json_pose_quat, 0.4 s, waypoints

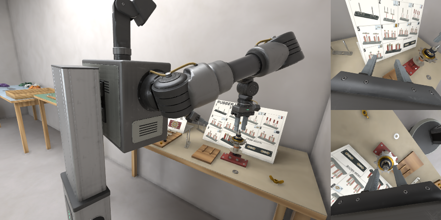R 576 -243 190, 0 0 -100, -95 30 0, 38. L 574 -23 161, 76 -42 -49, -48 -88 0, 50. Base. Camera -235 -571 488, 64 72 -27, 76 -65 5
{"right": {"position": [0.576, -0.243, 0.190], "rotation": [0.000, 0.590, -0.807, -0.002], "gripper": 0.038}, "left": {"position": [0.574, -0.023, 0.161], "rotation": [0.125, 0.837, -0.213, 0.488], "gripper": 0.050}, "base": [0.000, 0.000, 0.000]}

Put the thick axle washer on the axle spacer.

{"right": {"position": [0.530, -0.269, 0.171], "rotation": [-0.001, 0.485, -0.874, 0.000]}}
